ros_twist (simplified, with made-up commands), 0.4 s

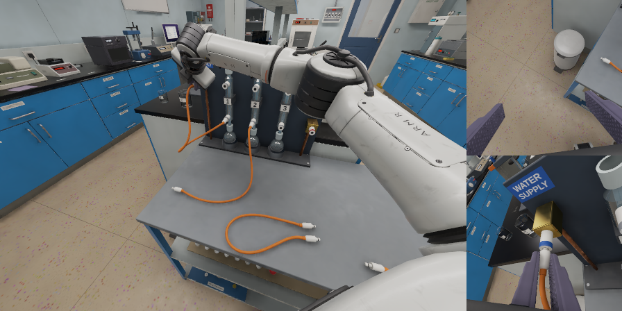R 806 -133 323, 83 -9 -56, -49 -59 -64, 15. L 415 301 363, 42 0 -91, 0 -100 0, 128. Base. Head -22 39. Camera 148 -31 501, 72 -29 -63, -37 -93 0

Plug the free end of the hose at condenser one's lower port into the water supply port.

right_twist: {linear: {x: 0.023, y: -0.019, z: 0.000}, angular: {x: -0.03, y: -0.02, z: -0.03}}
right_gripper: {position: 0.000}
left_twist: {linear: {x: 0.000, y: 0.000, z: 0.000}, angular: {x: 0.00, y: 0.00, z: 0.00}}
left_gripper: {position: 0.128}
cmd_vel: {linear: {x: 0.000, y: 0.000}, angular: {z: 0.000}}
head: {pan: 0.00, tilt: 0.00}
